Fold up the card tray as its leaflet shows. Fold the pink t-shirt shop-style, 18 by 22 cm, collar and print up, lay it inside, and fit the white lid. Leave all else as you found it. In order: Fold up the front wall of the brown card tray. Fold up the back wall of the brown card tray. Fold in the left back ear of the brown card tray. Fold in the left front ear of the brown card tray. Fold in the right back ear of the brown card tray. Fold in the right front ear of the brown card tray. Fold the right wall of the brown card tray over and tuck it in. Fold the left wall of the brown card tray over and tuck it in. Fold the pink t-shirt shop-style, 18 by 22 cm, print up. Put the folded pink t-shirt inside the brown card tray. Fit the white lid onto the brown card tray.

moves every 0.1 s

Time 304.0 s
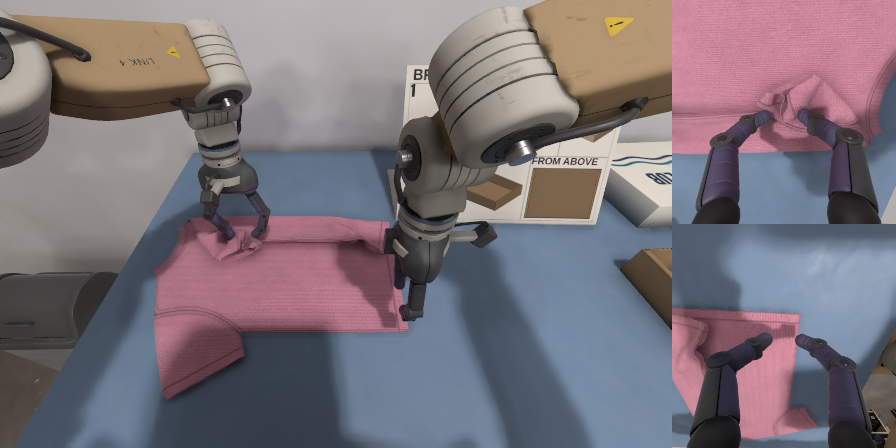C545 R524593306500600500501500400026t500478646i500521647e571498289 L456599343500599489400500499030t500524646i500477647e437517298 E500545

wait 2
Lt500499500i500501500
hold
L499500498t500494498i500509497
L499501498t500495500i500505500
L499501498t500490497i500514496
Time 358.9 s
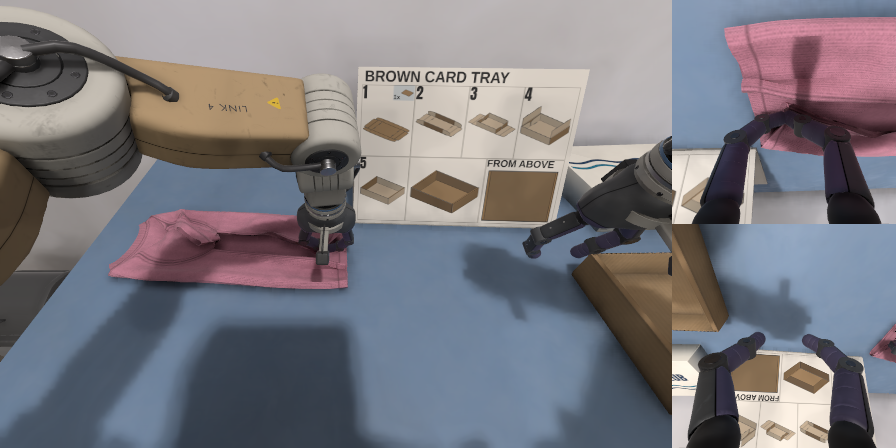C545 R575575312499597526400500499043t500470646i500530647e618499264 L495607340500597524400500500000t500506642i500497642e452521296 E500545

L494489499500500499500
L492486499
L490486500
L489486500
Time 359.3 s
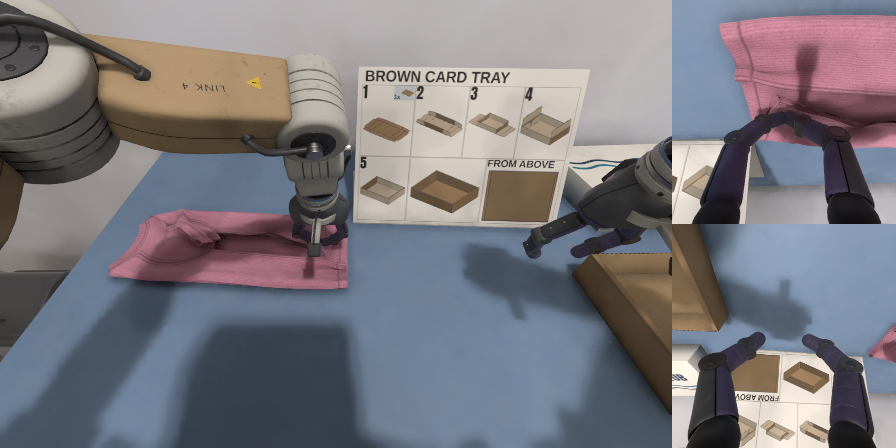C545 R575575312499597526400500499043t500470646i500530647e618499264 L493602340501597525400501500000t500506643i500497642e448517296 E500545

L488486499501500499500
L489489499t500503504i500496505
hold
Lt500500502i500498503
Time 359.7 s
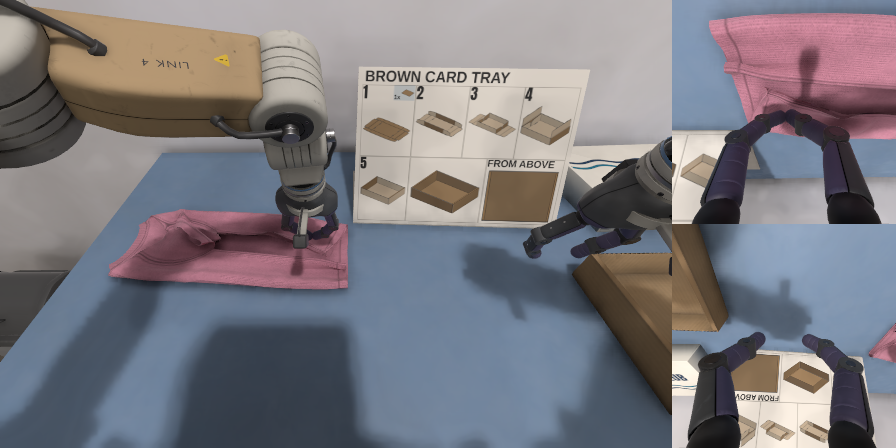C545 R575575312499597526400500499043t500470646i500530647e618499264 L489598340502597525400502500000t500509646i500494645e443514296 E500545

Lt500495500i500502501
Lt500488494i500516492 B500494500
Lt500477487i500532480 B500482500
L501498499t500477486i500533478 B500473499
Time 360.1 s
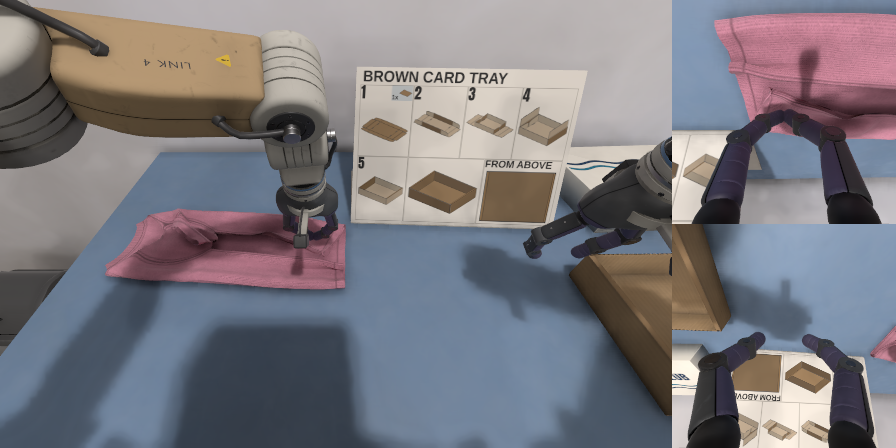C545 R575575312500597526400500499043t500470646i500530647e620499264 L490598340502597525400502500000t500506645i500495646e445514296 E500545

Lt500485492i500523487 B500473499
Lt500492495i500514493 B500484500
Lt500499498i500503498
Lt500500499i500502499
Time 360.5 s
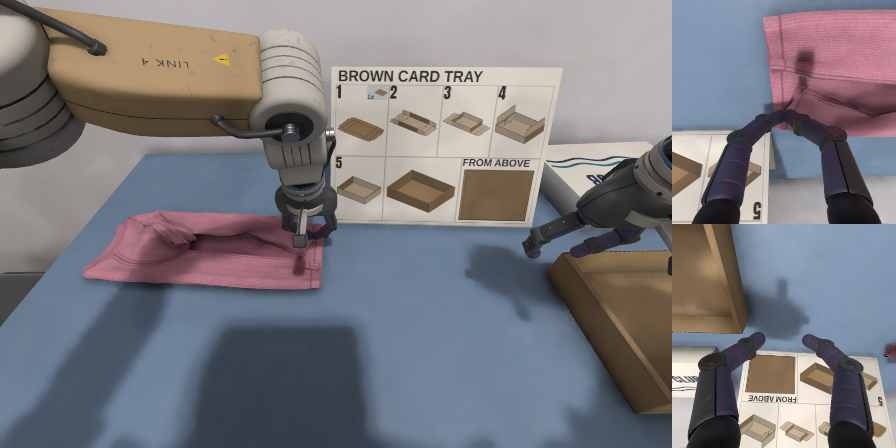C545 R574575312499597526400499499043t500470646i500530647e616498264 L488598340501597525400501500000t500507645i500495646e441514296 E500545

Li500501499
Lt500499499i500502499
hold
hold
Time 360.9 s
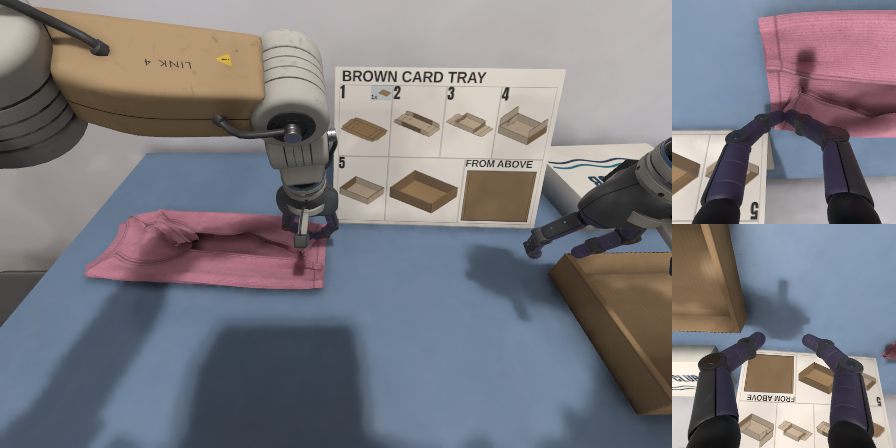C545 R575575312499597526400500499043t500470646i500530647e618499264 L489598340501597525400501500000t500508645i500494646e443514296 E500545

hold
hold
Lt500503501i500498501
Lt500505501i500493501
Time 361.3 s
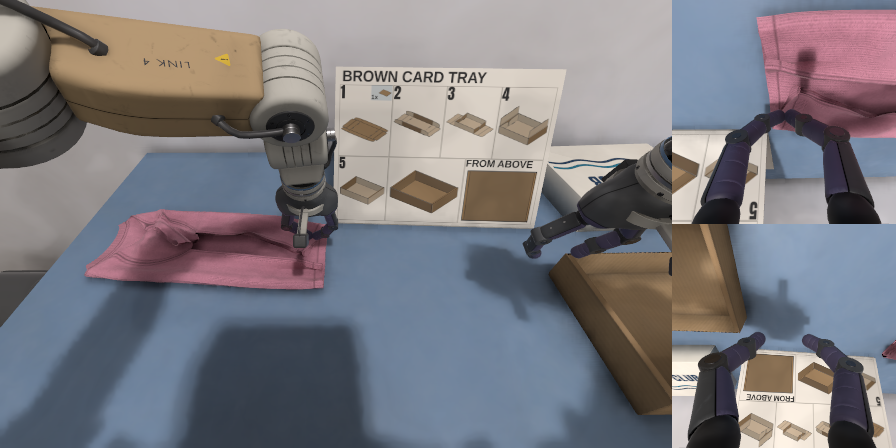C545 R575575312499597526400500499043t500470646i500530647e618499264 L489598340501597525400501500000t500509645i500494646e443514296 E500545

L499499499
L498500499500500501500t500504500i500493500
L498501499500500502500i500496500
L499501499500500502500t500504500i500495500
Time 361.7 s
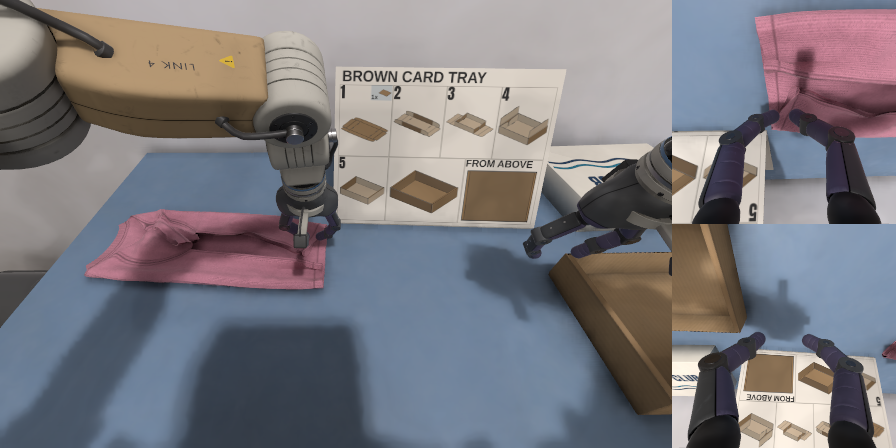C545 R575575312499597526400500499043t500470646i500530647e618499264 L489598340500597525400500500011t500515646i500487646e444515296 E500545

L499501499500500502500i500497500
L499501499500500503500t500504500i500496500
L498502499500500503500i500497500
L498502499500500503500t500503500i500496500
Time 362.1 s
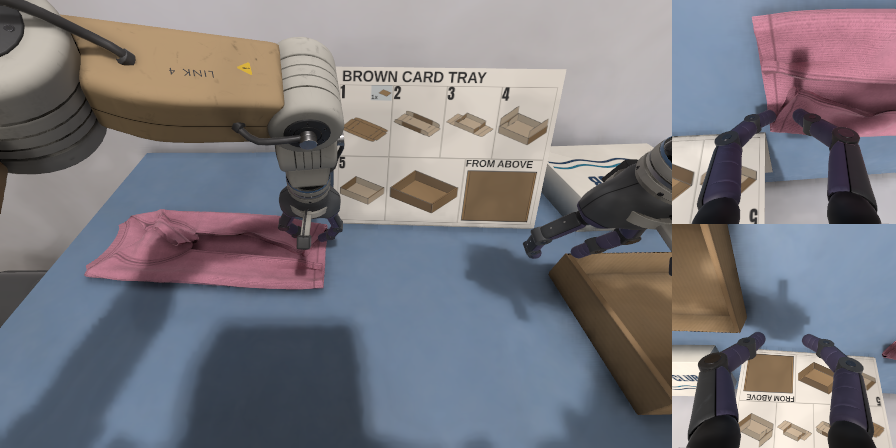C545 R575575312499597526400500499043t500470646i500530647e618499264 L488600340496597525400496500020t500519646i500482647e448515296 E500545

L498504500
L499507499499500502500t500502500
L499510499
L499510499i500499500
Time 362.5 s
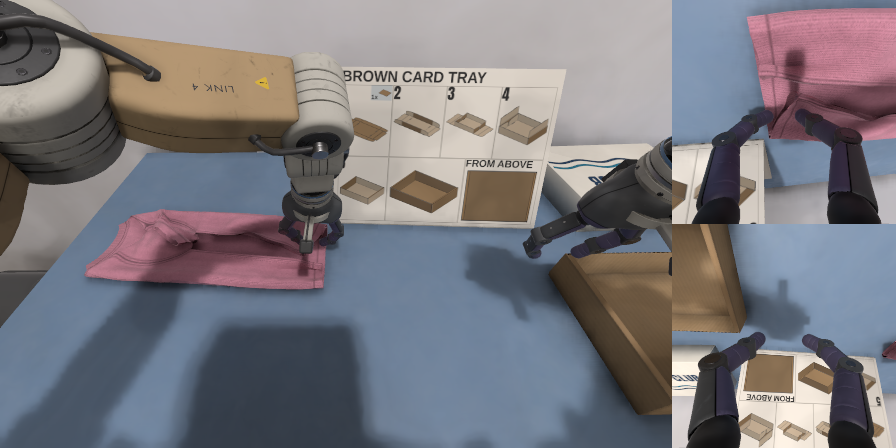C545 R575575312499597526400500499043t500470646i500530647e618499264 L488603341493597524400493500025t500521646i500480647e450518296 E500545

L498506498
hold
L499499499
hold
hold
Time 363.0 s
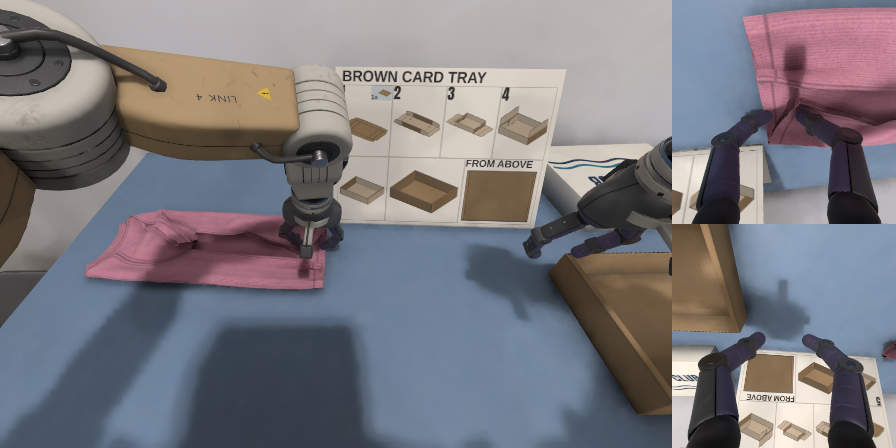C545 R575575312499597526400500499043t500470646i500530647e618499264 L488605341493597524400493500026t500521646i500479647e450519296 E500545

L499501499
L499504499
L499504499
L499503499
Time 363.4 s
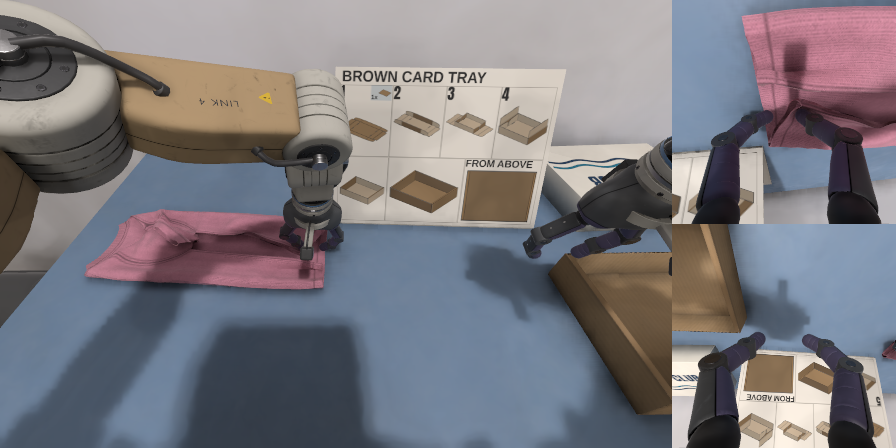C545 R575575312499597526400500499043t500470646i500530647e618499264 L488606341493597524400493500025t500522646i500480646e450520296 E500545

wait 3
Li500498502
Lt500500501
Li500497502
hold
hold
L498502499t500499500i500498502
L497502499t500498500i500499502
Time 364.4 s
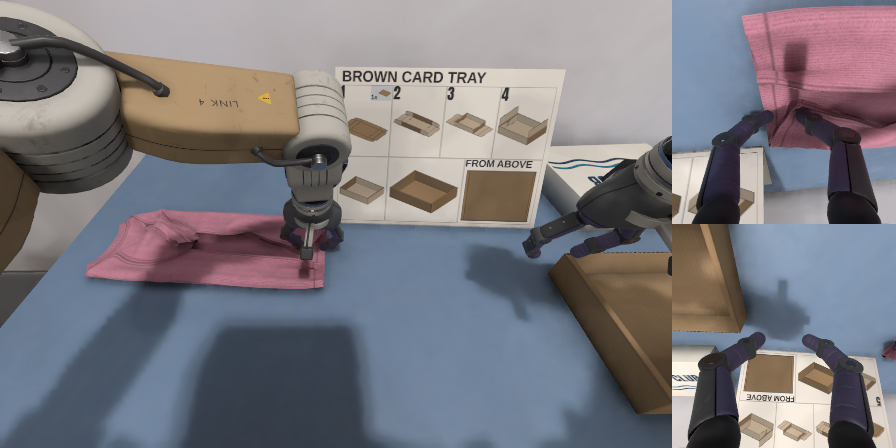C545 R575575312499597526400500499043t500470646i500530647e618499264 L488606341494597524400493500024t500521647i500481646e450520297 E500545

Lt500497499i500501501
L497502499500500501500t500494498i500506499
L496502498t500489496i500513495
L496501498500500501500t500485494i500519492
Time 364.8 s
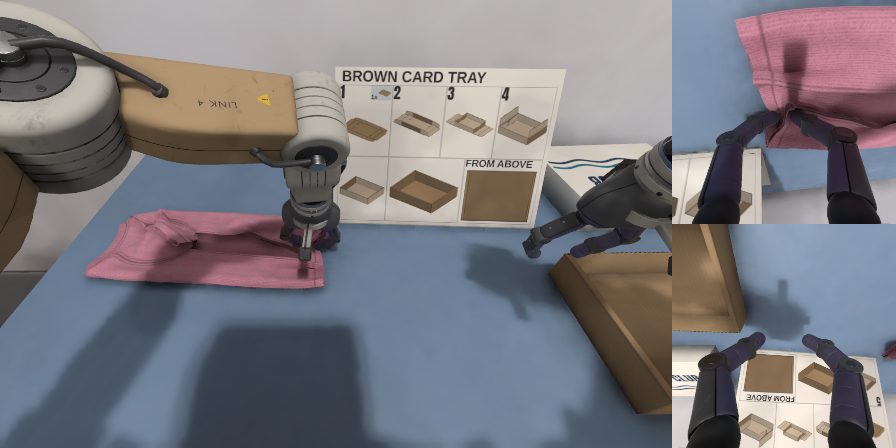C545 R575575312499597526400500499043t500470646i500530647e618499264 L487607341493597524400493500006t500512644i500490643e450520296 E500545

L497500498500500501500t500487495i500518492
L498500498i500513495
L498500499500500501500t500491497
L497501499t500490497i500513495
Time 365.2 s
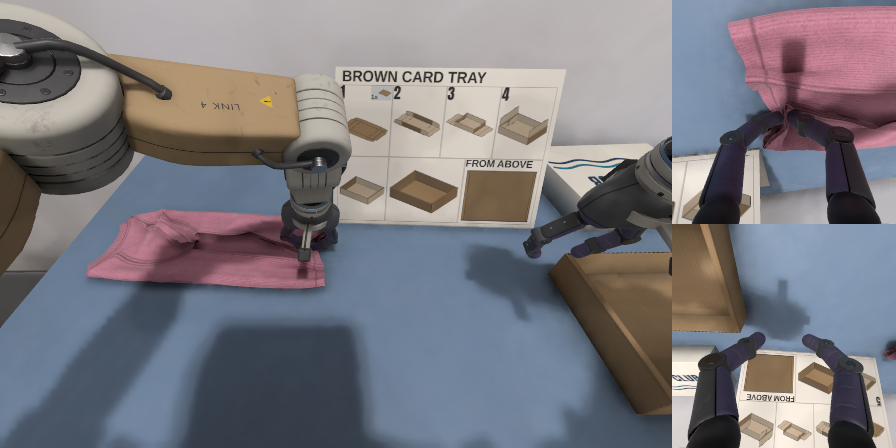C545 R575575312499597526400500499043t500470646i500530647e618499264 L487607341492597524400491501001t500510643i500492643e450520296 E500545

Lt500489495i500515493
L497501499t500487494i500519491
L496501499500500501500t500486493i500520490
L496501499t500482491i500525486
L497502499t500480489i500528484
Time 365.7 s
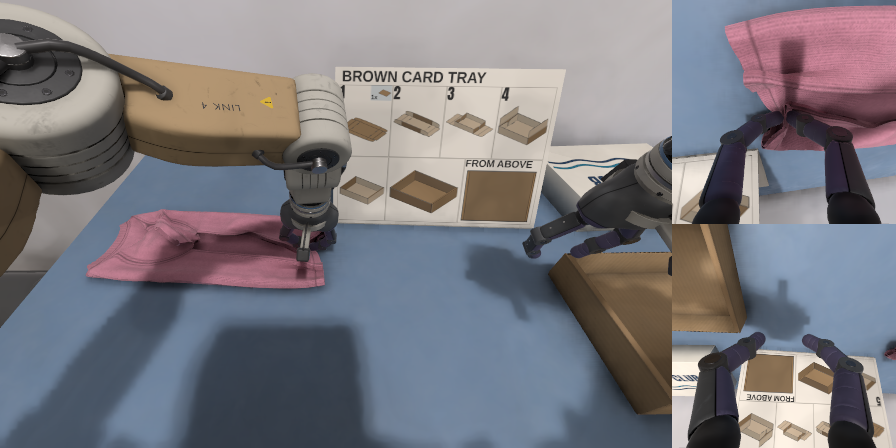C545 R575575312499597526400500499043t500470646i500530647e618499264 L486607341491597524400490501000t500509644i500492643e450520296 E500545

L496501499t500475485i500534477
L496501499500500501500i500535476
L496502499t500475484
L497501499500499501500
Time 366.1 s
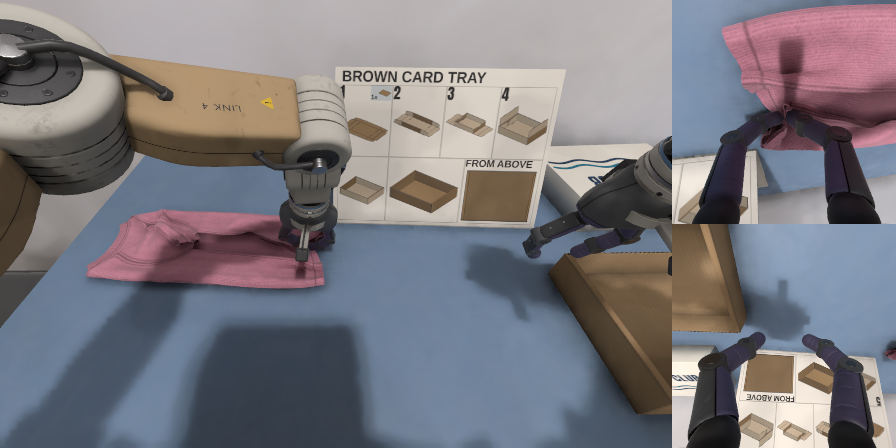C545 R575575312499597526400500499043t500470646i500530647e618499264 L486607341490596524401489501000t500509643i500492643e450520296 E500545

L497501499
hold
hold
L498502498
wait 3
L497499499
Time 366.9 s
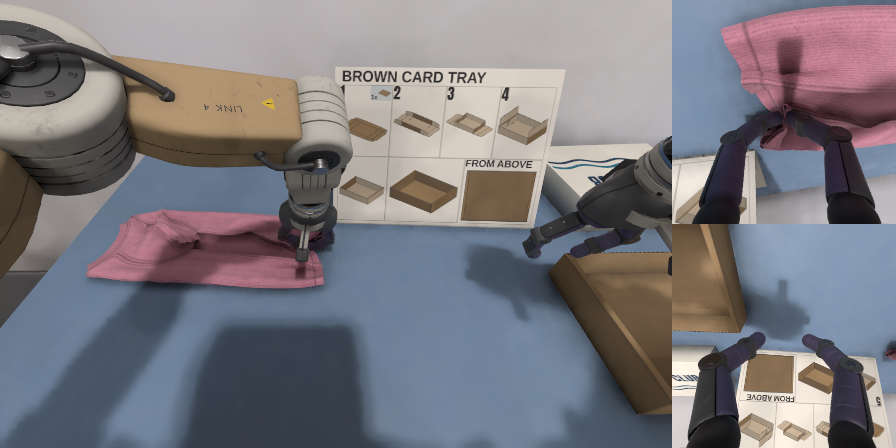C545 R574575312499597526400500499043t500470646i500530647e618499264 L485607341489596524401489500000t500509643i500492643e451520296 E500545

L497495499
L496491499500501499500
L494488499
L492487499500500498500
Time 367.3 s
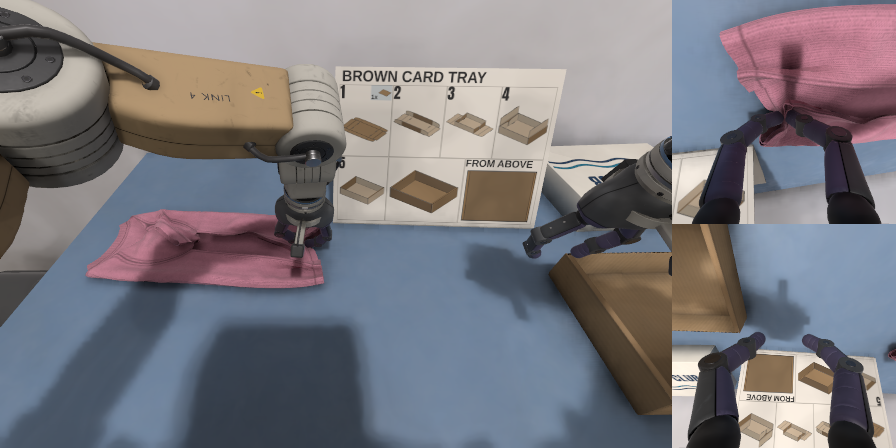C545 R575575312499597526400500499043t500470646i500530647e618498264 L484604341490596524401489501000t500509643i500492643e448518296 E500545

L491487498
L490489498500500498500
L489489499501500498500
L489489499501500498500
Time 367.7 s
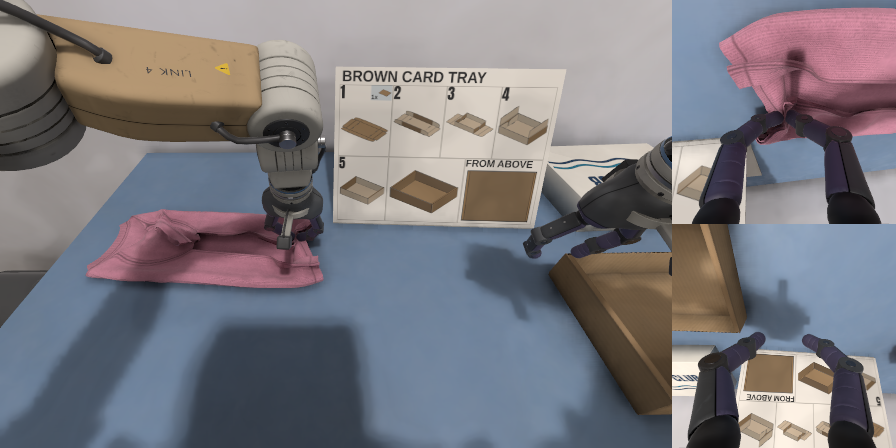C545 R575575312499597526400500499043t500470646i500530647e618499264 L480600341493597525400493501000t500509643i500492643e442515297 E500545

L489489499
L492491499500500499500
L494493499500500499500
hold
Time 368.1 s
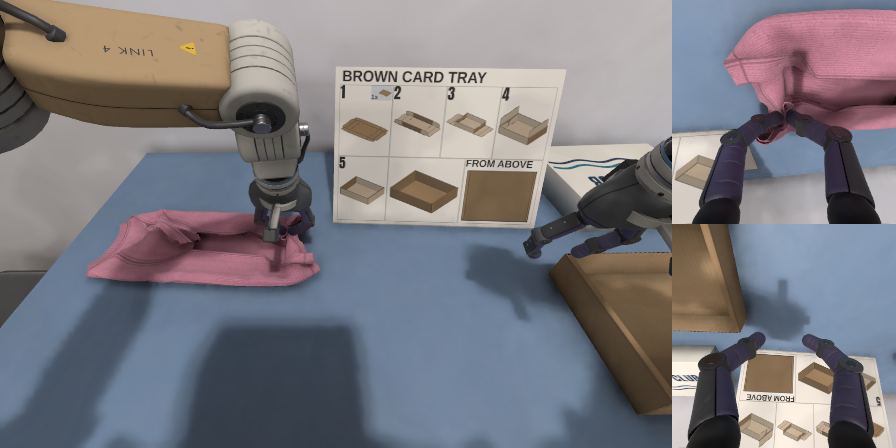C545 R575575312499597526400500499043t500470646i500530647e618499264 L477596341495597526400494501000t500509643i500492643e437512297 E500545

hold
hold
hold
L498498499
L495496499500500499500
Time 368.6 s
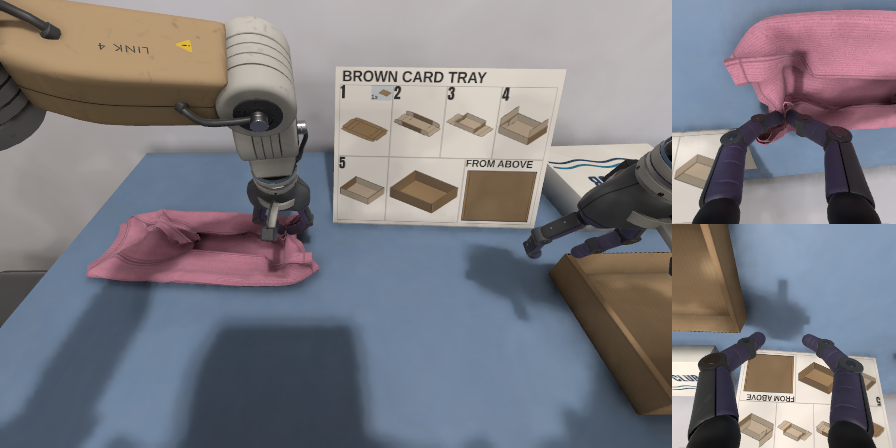C545 R575575312499597526400500499043t500470646i500530647e618499264 L477596341495597525400494501000t500509643i500492643e437512297 E500545

L491492499e494491497
L487488499501500499500e490486495
L485485499501500498500e485487495
L484485500
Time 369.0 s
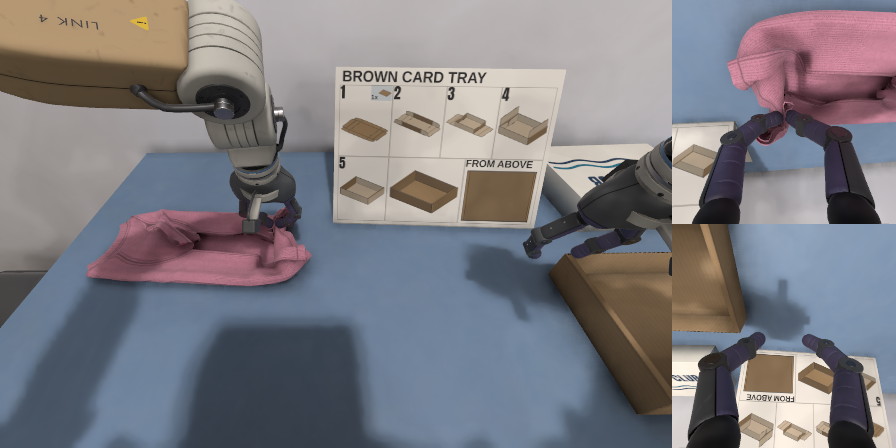C545 R575575312499597526400500499043t500470646i500530647e618499264 L471591342497596526400497501000t500509643i500492643e431507295 E500545

L483485500500501499500
L483484499500501498500
L483484499
L483484500501500499500
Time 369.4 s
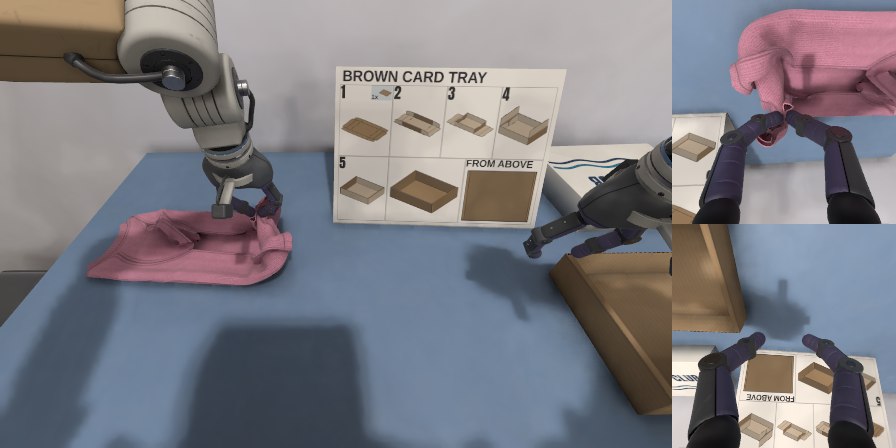C545 R575575312499597526400500499043t500470646i500530647e619499264 L465585342499596527400499502000t500509643i500492643e423503293 E500545

L483484500501500499500
L483484500501500498500
L483485500
L483485500500501499500
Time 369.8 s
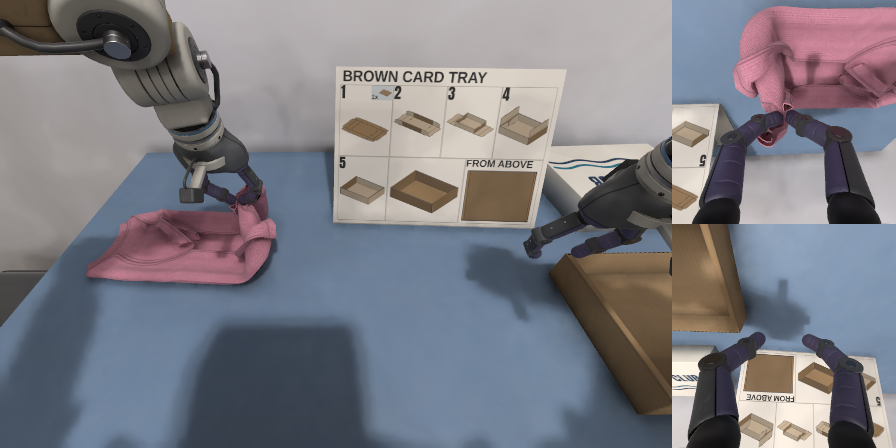C545 R575575312499597526400500499043t500470646i500530647e619499264 L458578343502596528400501502000t500509643i500492643e416501290 E500545

L483485499500501499500
L483484499501500498500
L483484500
L483484500501500499500
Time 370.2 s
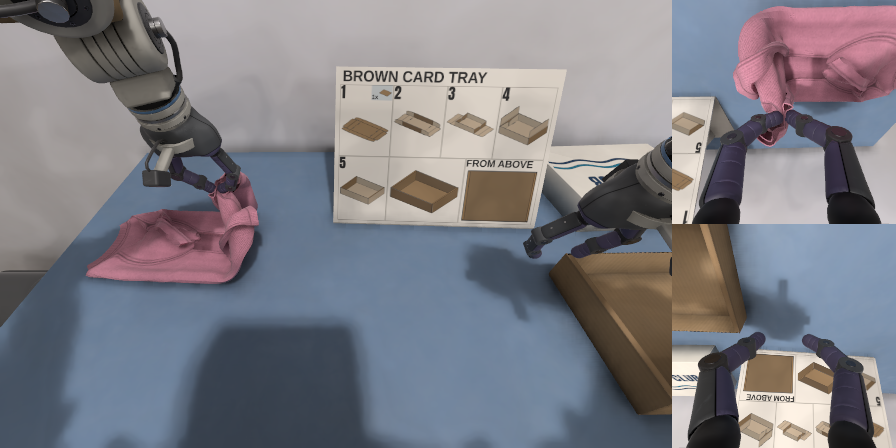C545 R575575312499597526400500499043t500470646i500530647e619499264 L451572343504596529400503502000t500509643i500492643e409498287 E500545

L483484500501500499500
L484484500501501498500
L484485500
L483485500500500499500e491494491
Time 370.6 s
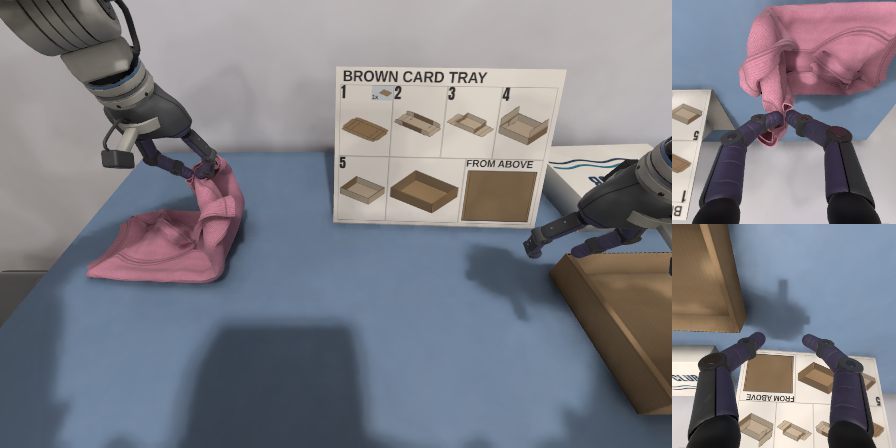C545 R575575312499597526400500499043t500470646i500530647e619499264 L444566343506595530400506504000t500509643i500492643e403497283 E500545

L484485499500500499500e493491489
L487487499501500499500e495492491
L491490499e498495494
L495495499e500498497
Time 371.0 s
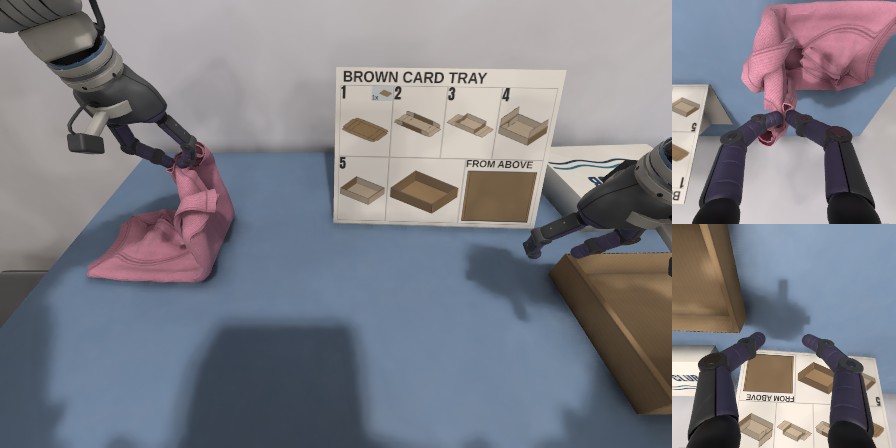C545 R575575312499597526400500499043t500470646i500530647e619499264 L439561344508595531400507503000t500509643i500492643e401493279 E500545

Le501500500
hold
hold
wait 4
L501499499500500499500
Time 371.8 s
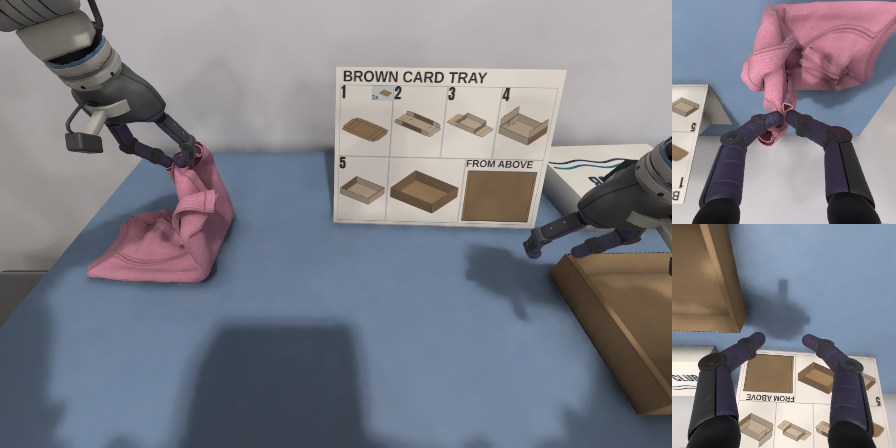C545 R575575312499597526400500499043t500470646i500530647e619499264 L439561344508595531400507503000t500509643i500492643e401493278 E500545

hold
hold
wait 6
L499499499
L496501499500500499500
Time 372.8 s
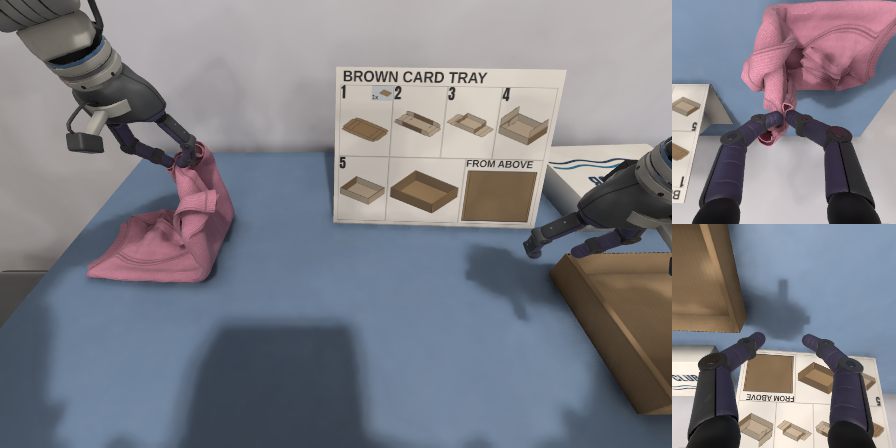C545 R575575312499597526400500499043t500470646i500530647e619499264 L439561344508595531400508503000t500509643i500492643e400493278 E500545

L493504499500500498500
L488508499500501496500
L485511499500501495500
L484513499501500494500
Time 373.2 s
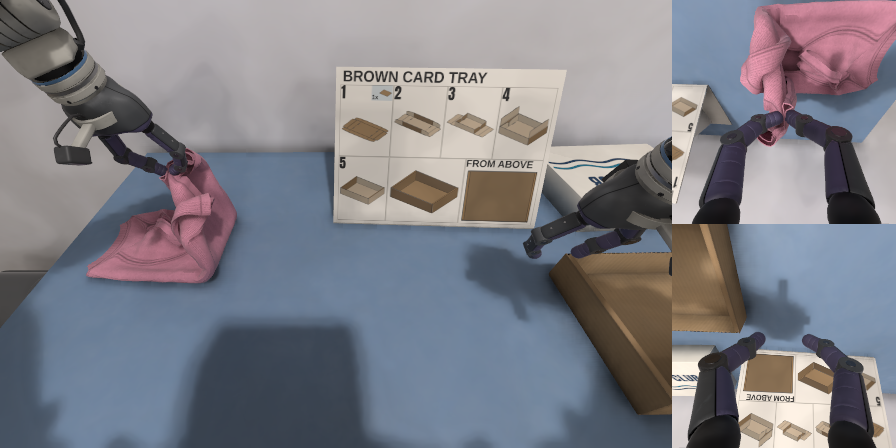C545 R575575312499597526400500499043t500470646i500530647e619499264 L434566344514594531401514504000t500509643i500492643e394497277 E500545

L485512500501500494500
L485512500500500494500
L484512500500500494500
L484512500501500494500
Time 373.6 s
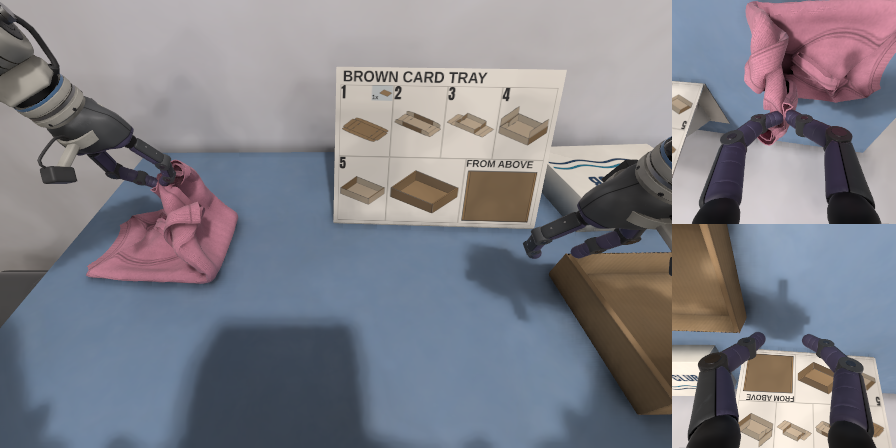C545 R575575312499597526400500499043t500470646i500530647e619499264 L427572345523592531403523504000t500509643i500492643e385503275 E500545

L485512499501500495500
L485511499501500495500
L485512499500501494500
L485512500500501494500
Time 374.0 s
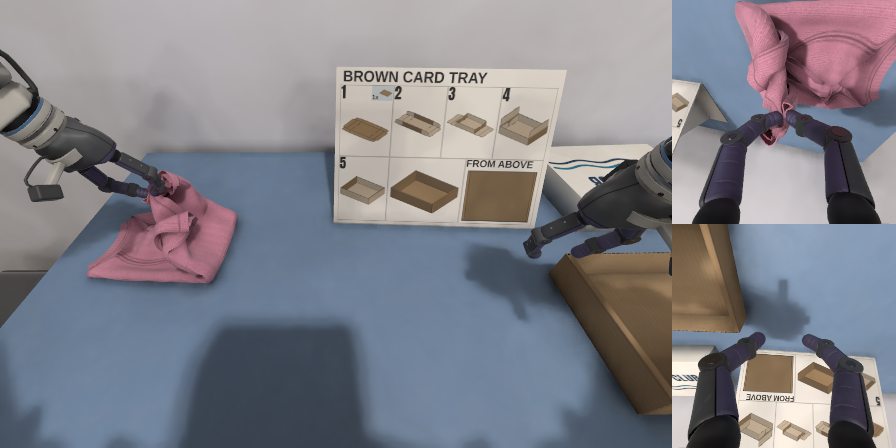C545 R575575312499597526400500499043t500470646i500530647e619499264 L421577345531590531405531505000t500508643i500492643e378510272 E500545

L485512500501500494500
L485512500501500494500
L485511499501500495500e492510495
L488509500500500496500e495506497
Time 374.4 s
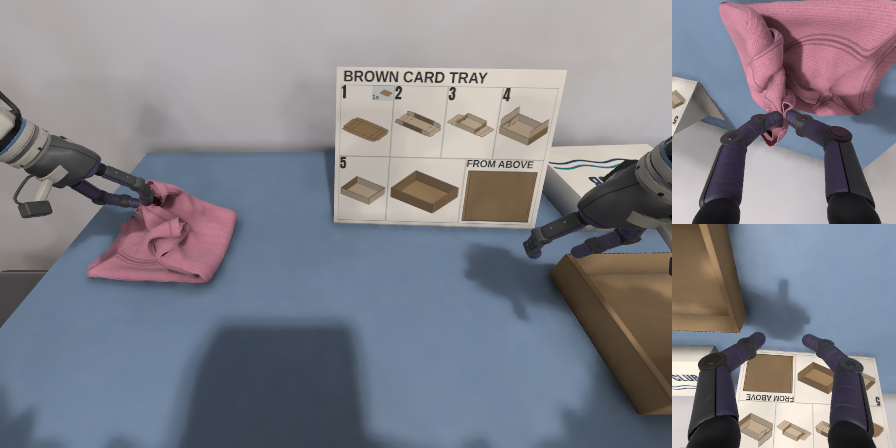C545 R575575312499597526400500499043t500470646i500530647e619499264 L415583345538587532408538505000t500508643i500492643e373515269 E500545

L492506500500500497500
L497503499
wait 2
L500498499
hold
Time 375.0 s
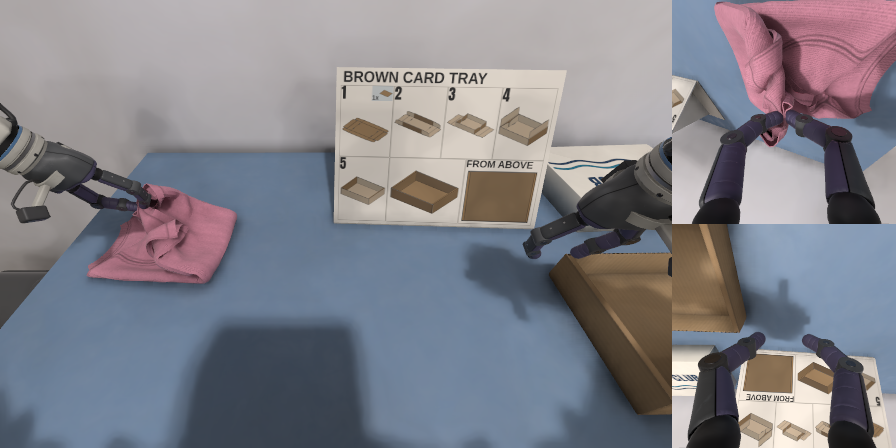C545 R575575312500597526400500499043t500470646i500530647e619499264 L413585345540586532409540505000t500508643i500492643e372517269 E500545

hold
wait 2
L497499499500500498500
L493500499500500497500
L490502499500500495500
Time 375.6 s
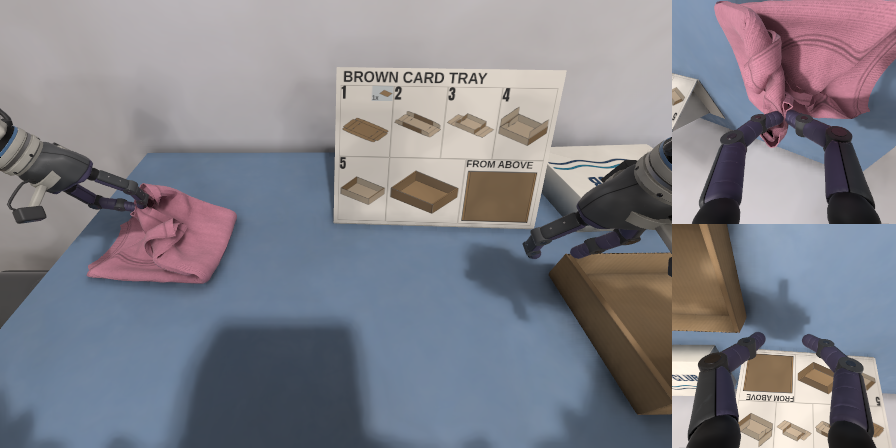C545 R575575312499597526400500499043t500470646i500530647e619499264 L412585345542585532409542505000t500508643i500492643e371518268 E500545

L487502500500500494500
L485502500500500494500e496511499
L485503500500500494500e497513501
L486503500500500494500e498509501
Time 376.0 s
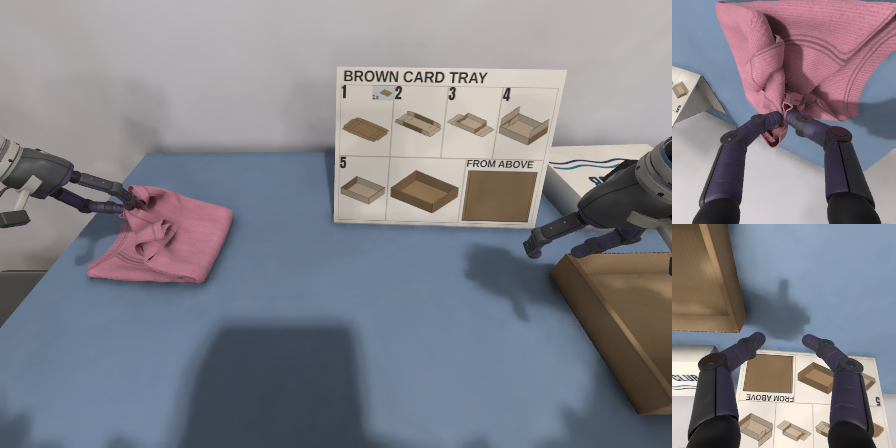C545 R575575312499597526400500499043t500470646i500530647e619499264 L406586346549581531414550505000t500508643i500492643e369522267 E500545

L486504499500500495500
L486505499500501495500
L487505500500501495500
L490503500500501497500
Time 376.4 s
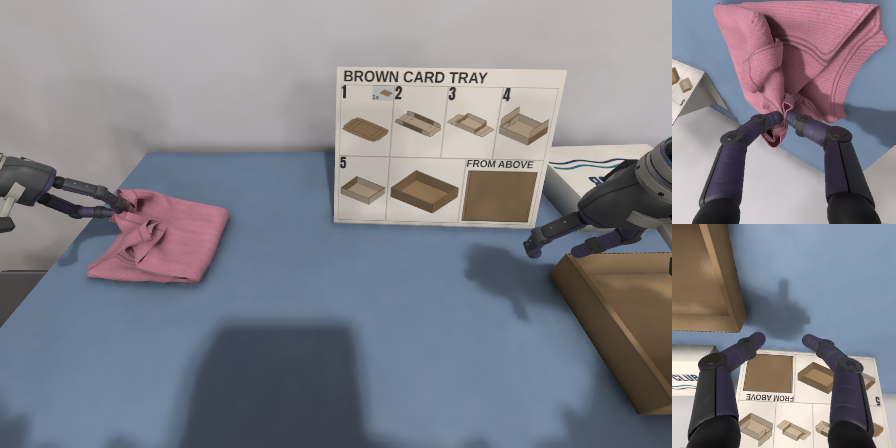C545 R575575312500597526400500499043t500470646i500530647e619499264 L400589346556577531418557506000t500508643i500492643e369525267 E500545

L493501499500500498500
L497500499
hold
hold
hold
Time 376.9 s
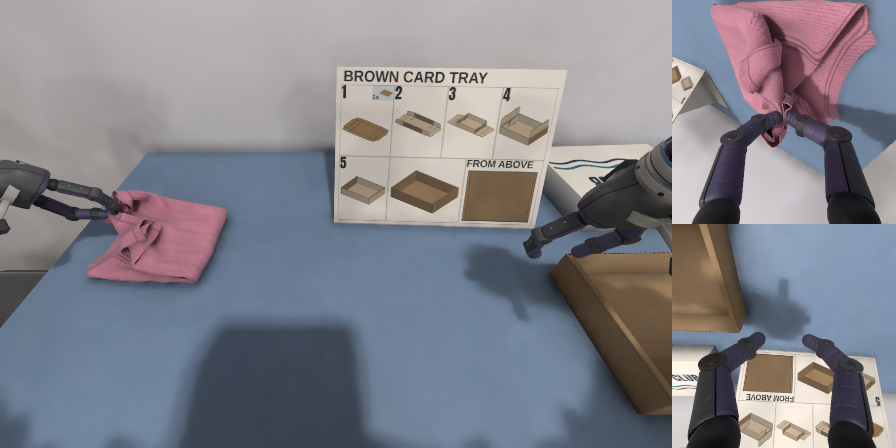C545 R575575312500597526400500499043t500470646i500530647e619499264 L397590346557576531419559506000t500508643i500492643e369525268 E500545

hold
hold
L502498498
hold
L501498499
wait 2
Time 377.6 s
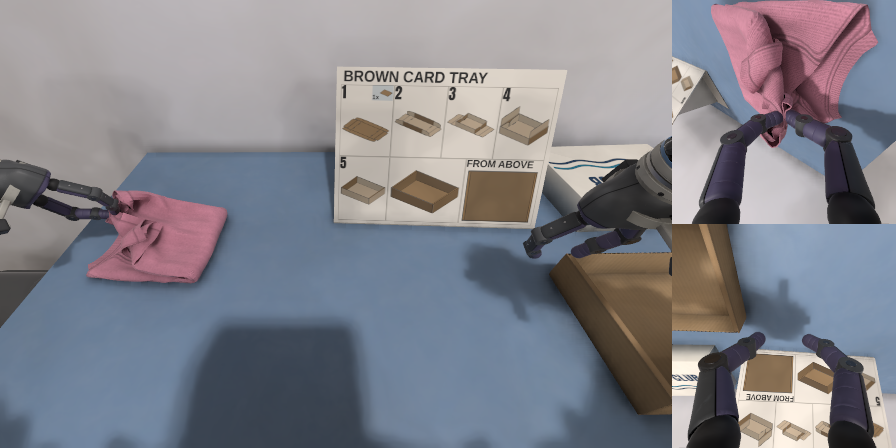C545 R575575312500597526400500499043t500470646i500530647e619499264 L398590346557576531419559506000t500508643i500492643e369525268 E500545

hold
hold
L500501499500501499500i500536475
L499504499500501497500
L497507499500500496500
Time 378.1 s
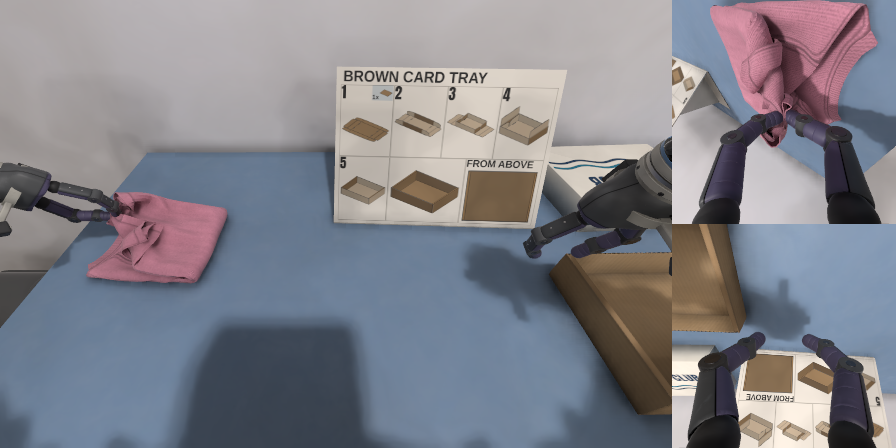C545 R575575312500597526400500499043t500470646i500530647e619499264 L397591346560574530421561506000t500508643i500492643e369526269 E500545

L496510498500500496500
L496510499500500496500
L497511499500500496500
L498511498500500497500
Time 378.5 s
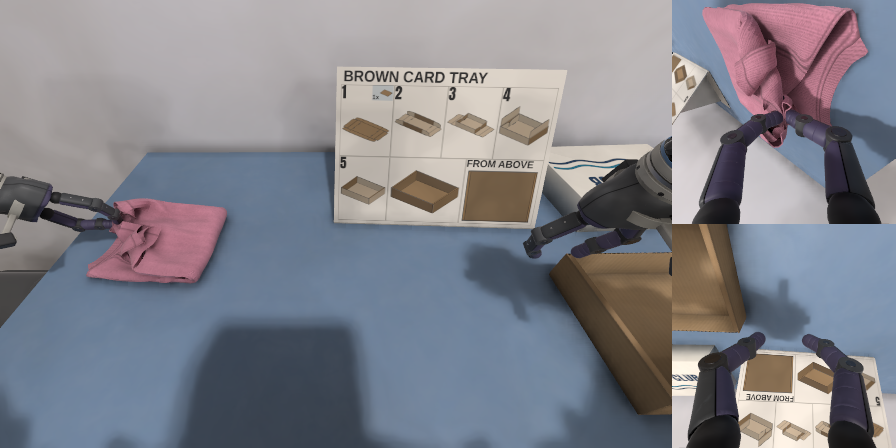C545 R575575312500597526400500499043t500470646i500530647e619499264 L396597346564571529425566506000t500508643i500492643e369530270 E500545

L498511498500500498500
L499508498
L500505499500500499500
L500502498
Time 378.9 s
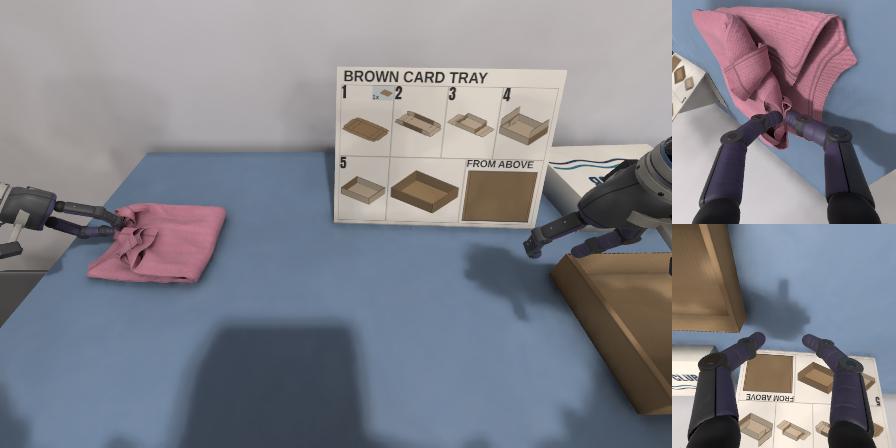C545 R575575312500597526400500499043t500470646i500530647e619499264 L395600346566570529426567506000t500508643i500492643e370533271 E500545

hold
hold
L501498499
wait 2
L501498499t500476486i500535477
L501497499t500485492i500524487
L500496499t500499500i500505499
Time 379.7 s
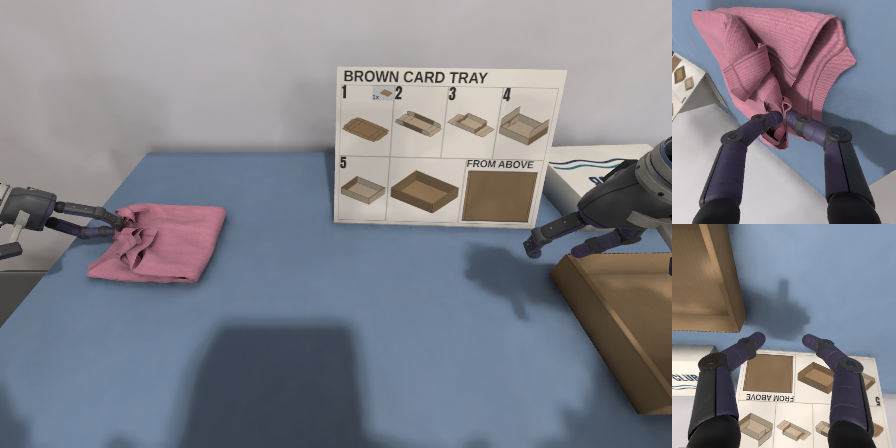C545 R575575312500597526400500499043t500470646i500530647e619499264 L395600346566570529426567506000t500509643i500492644e370533271 E500545

L500496499t500510503i500490503
L500496499t500511503i500488503
L499495499t500511502i500488503
L497492498500500502500t500504500i500494501
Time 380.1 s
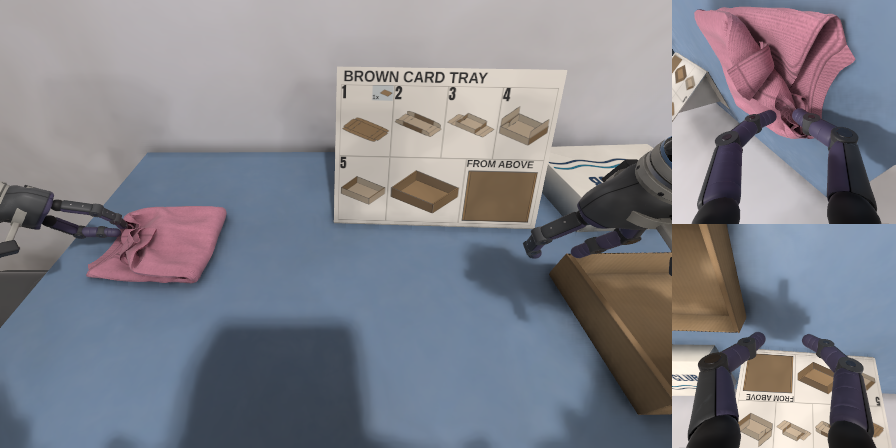C545 R575575312500597526400500499043t500470646i500530647e619499264 L394599346566570529426567506021t500520647i500482647e370533271 E500545

L496489497500500504500i500499500
L495486496499500505500t500499500
L494485495499501506500
L493484496499501506500
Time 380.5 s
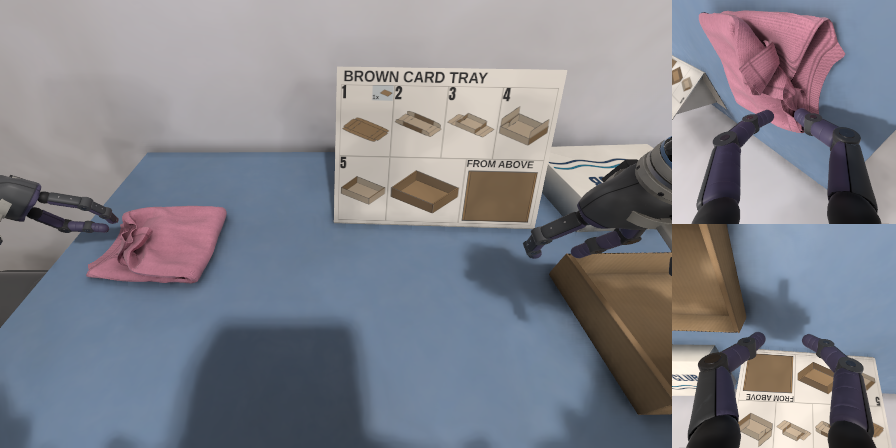C545 R575575312500597526400500499043t500470646i500530647e619499264 L391594345561574529422562506023t500520646i500480647e370528270 E500545

L494485496499501506500
L495488496499501505500e506494507
L496490497499501504500
L499494498
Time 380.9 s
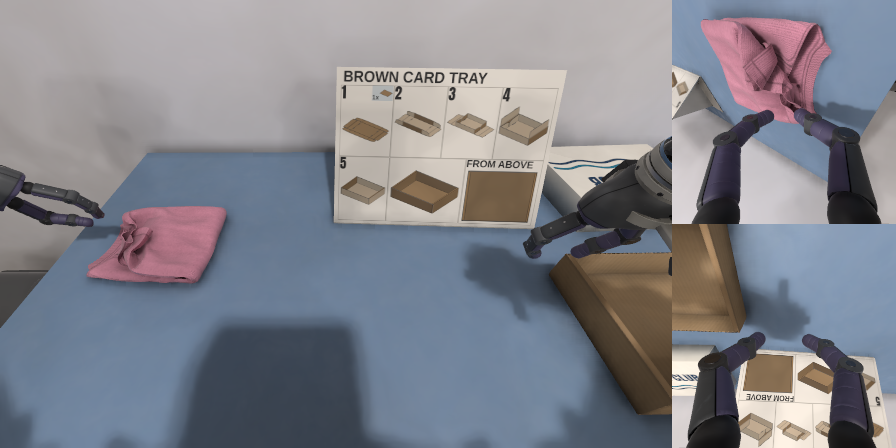C545 R575575312500597526400500499043t500470646i500530647e619499264 L388590344556579527418556506023t500520646i500480647e371524271 E500545

hold
hold
L504498499501502502500t500501500i500499500
L507497499502505505500
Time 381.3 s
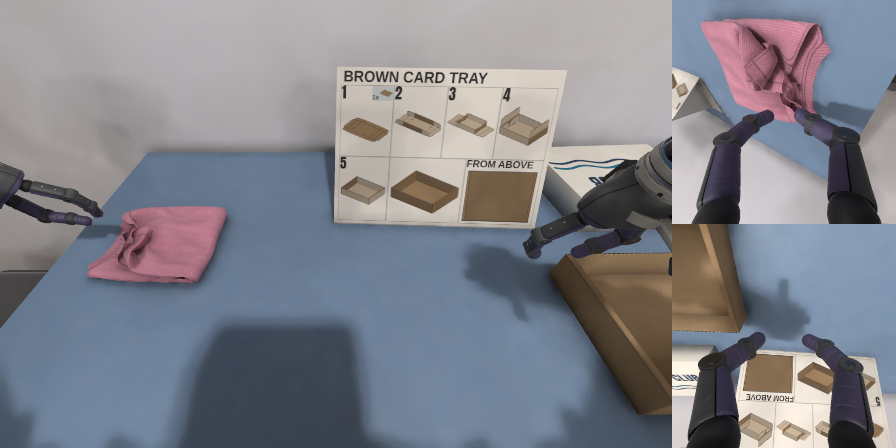C545 R575575312500597526400500499043t500470646i500530647e619499264 L389589344555579526417555507023t500520646i500480647e372524271 E500545

L509495500502508508500
L512494501502511510500i500499500
L514494501503512511500e511493511
L513494500503511512500t500501500
